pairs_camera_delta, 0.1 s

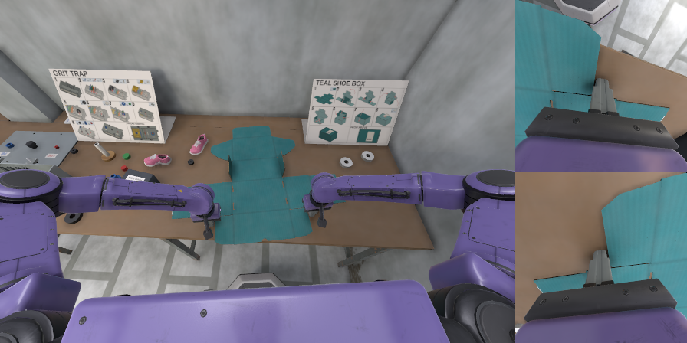R 218 164 764, 4 55 83, -99 11 -3, 0. L -182 197 741, -4 55 83, -99 6 -9, 0. Base. Head -3 56. Camera 1538, 0 -56 -83

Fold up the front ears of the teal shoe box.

R: position x=-6 y=+1 z=+1 rotation rx=-0.1 ry=-0.1 rz=+0.1 | L: position x=+7 y=+0 z=+1 rotation rx=-0.1 ry=+0.1 rz=-0.2 | base forward=+0 left=+0 turn_left=+0.0
